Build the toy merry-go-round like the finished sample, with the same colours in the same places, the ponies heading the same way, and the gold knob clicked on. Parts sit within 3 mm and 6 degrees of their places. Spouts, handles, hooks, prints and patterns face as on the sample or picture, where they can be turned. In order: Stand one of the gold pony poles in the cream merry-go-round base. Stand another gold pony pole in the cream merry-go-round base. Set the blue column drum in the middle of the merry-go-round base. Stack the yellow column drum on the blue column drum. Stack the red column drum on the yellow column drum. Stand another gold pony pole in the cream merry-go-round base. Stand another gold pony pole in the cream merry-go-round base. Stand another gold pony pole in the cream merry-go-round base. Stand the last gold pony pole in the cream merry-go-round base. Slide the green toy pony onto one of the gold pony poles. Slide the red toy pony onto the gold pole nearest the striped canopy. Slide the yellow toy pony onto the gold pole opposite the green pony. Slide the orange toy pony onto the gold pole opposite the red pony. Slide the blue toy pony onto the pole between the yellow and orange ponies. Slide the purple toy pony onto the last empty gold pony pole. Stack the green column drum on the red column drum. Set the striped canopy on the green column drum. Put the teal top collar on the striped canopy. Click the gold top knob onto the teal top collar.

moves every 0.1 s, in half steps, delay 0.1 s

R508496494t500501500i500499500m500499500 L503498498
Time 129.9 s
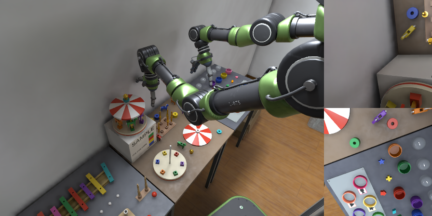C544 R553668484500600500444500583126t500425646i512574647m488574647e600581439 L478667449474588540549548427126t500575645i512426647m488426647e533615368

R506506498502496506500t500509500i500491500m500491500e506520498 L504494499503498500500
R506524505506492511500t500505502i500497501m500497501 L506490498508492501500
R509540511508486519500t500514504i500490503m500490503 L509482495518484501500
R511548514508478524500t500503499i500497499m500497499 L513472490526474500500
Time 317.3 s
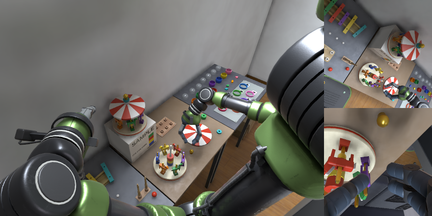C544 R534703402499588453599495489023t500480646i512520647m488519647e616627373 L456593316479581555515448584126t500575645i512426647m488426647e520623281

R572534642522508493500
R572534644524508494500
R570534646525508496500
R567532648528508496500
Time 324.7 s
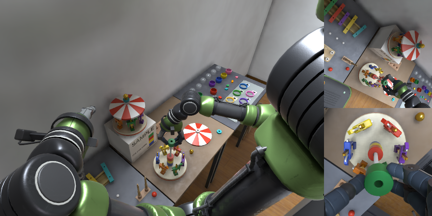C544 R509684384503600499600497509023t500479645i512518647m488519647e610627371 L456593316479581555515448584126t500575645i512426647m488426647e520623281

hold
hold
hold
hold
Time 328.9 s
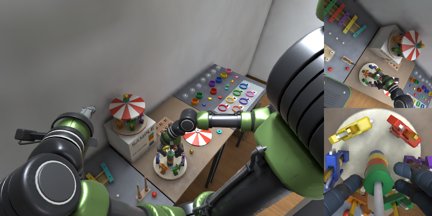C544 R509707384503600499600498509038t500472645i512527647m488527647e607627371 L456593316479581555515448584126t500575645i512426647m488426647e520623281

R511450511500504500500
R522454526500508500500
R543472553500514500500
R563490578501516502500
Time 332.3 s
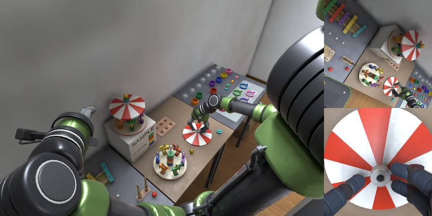C544 R548722434500600500598500478030t500476645i512523647m488523647e617628372 L456593317479581554515448584126t500575645i512426647m488426647e520623281

hold
Rt500504500i500495500m500495500
hold
Rt500505500i500495500m500494500
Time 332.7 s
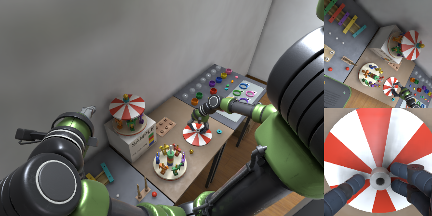C544 R549723434500600500598500478030t500476645i512523647m488522647e617628373 L456593316479581554515448584126t500575645i512426647m488426647e520623281

Rt500505500i500494500m500494500
Rt500505500i500495500m500495500
Rt500505500i500494500m500494500
Rt500501499i500498499m500498499
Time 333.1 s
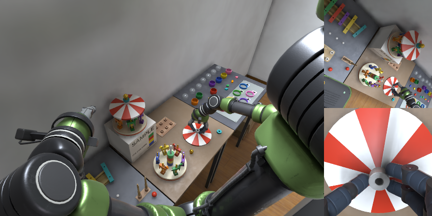C544 R548723434500600500598500478018t500482645i512517647m488516647e617628373 L456593316479581554515448584126t500575645i512426647m488426647e520623281

Rt500508497i500493497m500493497
Rt500516493i500488495m500488495
Rt500521490i500484493m500484493
Ri500485494
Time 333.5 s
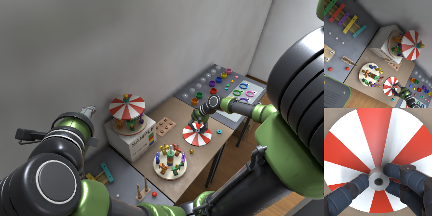C544 R549723434500600500598500478014t500483645i512514646m488514646e617628373 L456593316479581554515448584126t500575645i512426647m488426647e520623281

Ri500485494m500484493
hold
hold
R502488499500500500500
R502476499
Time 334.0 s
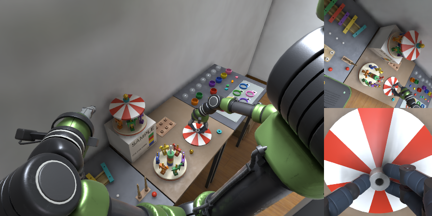C544 R548723434500600500598500478013t500484644i512514646m488514646e617628373 L456593316479581555515448584126t500575645i512426647m488426647e520623281

R498454494499496498500
R491434489496492498500
R478408472493486498500
R466390456492484496500
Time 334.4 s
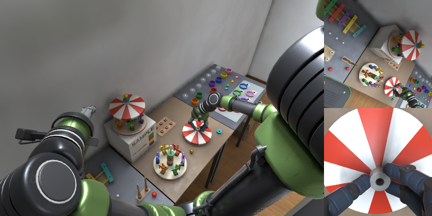C544 R548717433500600499598499480013t500485644i512514646m488514646e618628371 L456593317479581554515448584126t500575645i512426647m488426647e520623281

R451380440492482496500
R441382427492480496500
R434386415493480498500
R430392410495480496500
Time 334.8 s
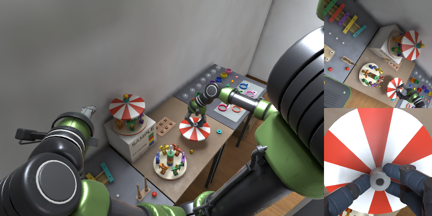C544 R540698423503600495600497491012t500485644i512514646m488514646e620628369 L456593316479581554515448584126t500575645i512426647m488426647e520623281

R425398404496482498500
R423402400497482500500
R422410396498480501500
R419418393500480503500
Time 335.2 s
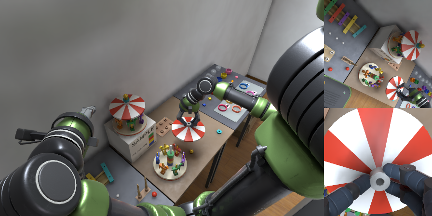C544 R529684411505600494600495500012t500485644i512514646m488514646e619628370 L456593316479581554515448584126t500575645i512426647m488426647e520623281

R421434392502478503500
R425452394504478505500
R436480408506480505500
R451508427506482505500
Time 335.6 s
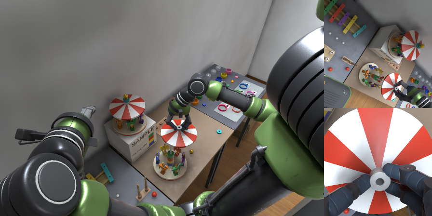C544 R516672394504600496599496511012t500485644i512514646m488514646e613627371 L456593316479581554515448584126t500575645i512426647m488426647e520623281

R469530450506486505500
R482542471504488505500
R493534485
Rt500518492i500484493m500483493
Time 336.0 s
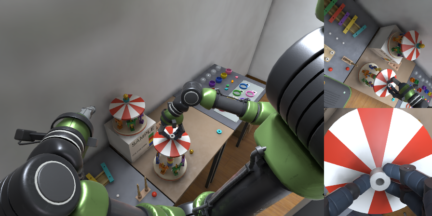C544 R509676384502600500598498520012t500485644i512514646m488514646e610627371 L456593316479581555515448584126t500575645i512426647m488426647e520623281

hold
hold
hold
R503502500503498498500
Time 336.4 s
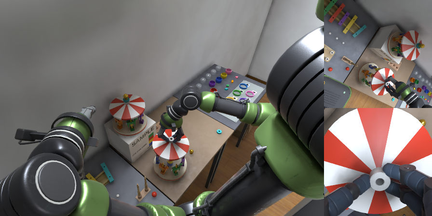C544 R509678384501600500598499521012t500485644i512514646m488514646e610627371 L456593316479581555515448584126t500575645i512426647m488426647e520623281

R503506500504498495500
R502510499504498495500
R502516499504498495500
R503524500
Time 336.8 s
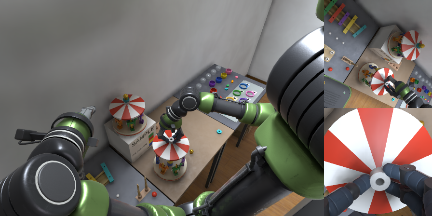C544 R509679384504600502597496522012t500485644i512514646m488514646e609627371 L456593316479581555515448584126t500575645i512426647m488426647e520623281

R503534500
R503546500
R503556500
R503560500
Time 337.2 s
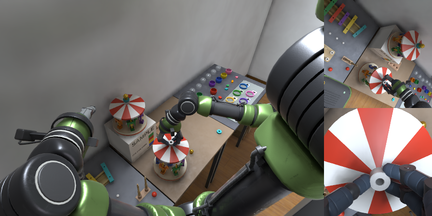C544 R509686383505600502597495523012t500485644i512514646m488514646e608627371 L456593316479581555515448584126t500575645i512426647m488426647e520623281

R503558500
R503546500
R503534500
hold
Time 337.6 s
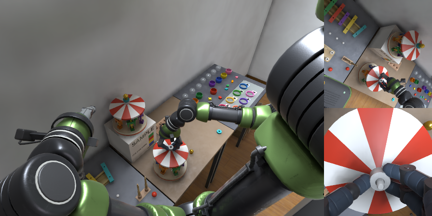C544 R509694384505600503597495523012t500485644i512514646m488514646e608627371 L456593316479581555515448584126t500575645i512426647m488426647e520623281

hold
R503502500
Rt500517493
hold
hold
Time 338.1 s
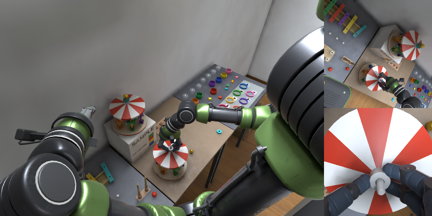C544 R509695384505600503597495523013t500485644i512514646m488514646e608627371 L456593316479581555515448584126t500575645i512426647m488426647e520623281

Rt500509497i500492497m500491497
Rt500501500i500500501m500499500
Rt500499500i500502500m500502500
Rt500498500i500503500m500503500
Rt500497499i500503499m500503499
Rt500492500i500509500m500509500
Rt500489501i500510500m500510500
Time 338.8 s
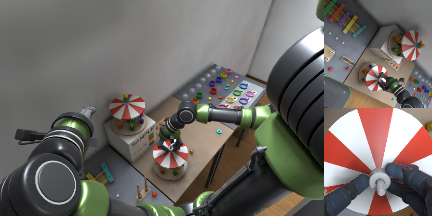C544 R509696384505600503597495523021t500480644i512519646m488518646e608627371 L456593316479581555515448584126t500575645i512426647m488426647e520623281

Rt500489501i500507500m500508500
Rt500496501i500503500m500503500
Rt500501500
R503484500
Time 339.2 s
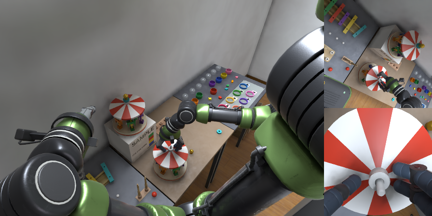C544 R509696384505600503597495523037t500471645i512526646m488526646e608627371 L456593316479581555515448584126t500575645i512426647m488426647e520623281

R503458500t500502500
R508438507500504500500
R517432515499506498500
R536448533499512498500
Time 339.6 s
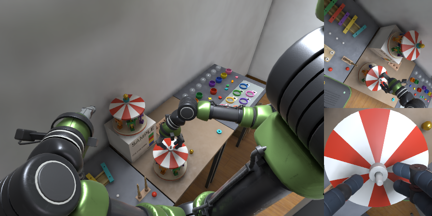C544 R509690384505600502597495522035t500474645i512526646m488525646e608627371 L456593316479581555515448584126t500575645i512426647m488426647e520623281

R557474554499514498500
R580504577499516498500
R601532594500516500500
R614550601500518500500
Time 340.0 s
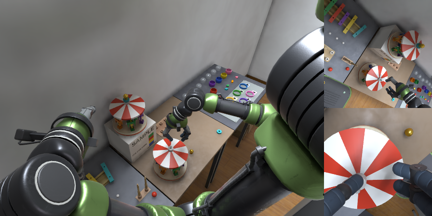C544 R518686393506600501599494515035t500474645i512526646m488525646e614627371 L456593316479581555515448584126t500575645i512426647m488426647e520623281

R621562604498518501500
R624568601498516501500
R627570599500516503500
R630570596501516502500
